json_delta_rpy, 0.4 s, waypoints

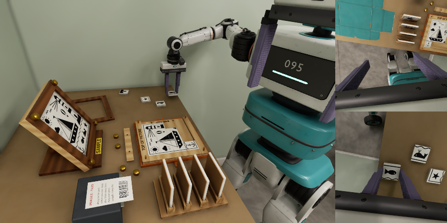R 156 -565 901, 0 1 -100, 97 -24 -1, 47. L 357 104 1238, 0 0 -100, 0 -100 0, 128. Base. Camera 708 260 1391, -46 -71 -53, -85 52 5

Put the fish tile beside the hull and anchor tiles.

{"right": {"position": {"x": 32.8, "y": 73.6, "z": 30.0}, "rotation": {"roll": 2.3, "pitch": 1.0, "yaw": 16.0}, "grip": 0.29}, "left": {"position": {"x": 0.1, "y": -0.1, "z": 0.0}}}
